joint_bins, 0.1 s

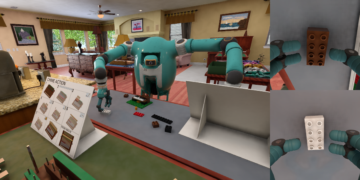R joints 78 37 -68 59 80 -82 -145, 583 -176 35, 0 0 -100, -100 -5 0, 42, tips 0 -30 129, 12 29 131, -12 29 130. L joints 71 84 -91 79 -76 59 -20, 437 520 17, 0 -1 -100, 89 -45 1, 42, tips 0 30 129, 12 -29 130, -12 -29 130. Torso joints 480. Base. Camera 1238 314 436, -87 -36 -33, -37 93 -4

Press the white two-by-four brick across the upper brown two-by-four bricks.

128 128 128 128 128 128 128 85 128 128 128 128 128 128 128 128 128 127 128 128 128 128 127 128 85 128 128 128 128 128 128 128 128 128 128 128 128 128
